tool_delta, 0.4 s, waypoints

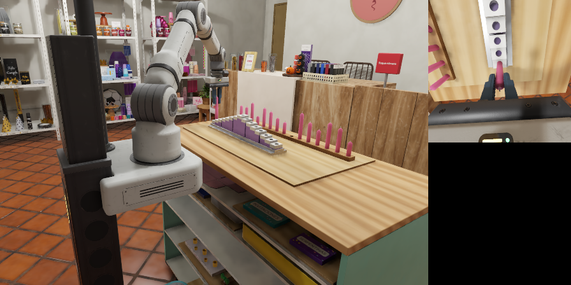R 15 266 1483, 0 100 1, -86 0 -52, 15. Base. Camera 409, 0 31 95, 100 -1 0

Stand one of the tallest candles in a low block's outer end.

R500500504500500500519 B500500500
